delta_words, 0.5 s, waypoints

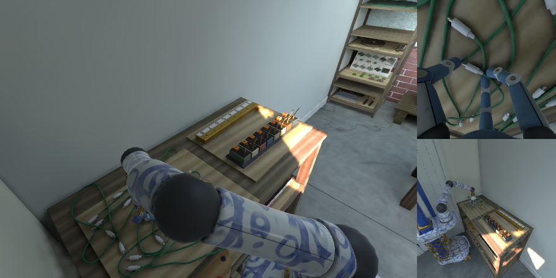R -202 668 427, 3 100 -2, -82 4 57, 35, tips 0 -58 142, 9 4 147, -9 3 147. Base. Camera 1537, -2 63 78, 100 3 0

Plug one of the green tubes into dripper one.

R left 1 up 1 tipaway 0 close 22t500518505i496499499m504500499 B500500500
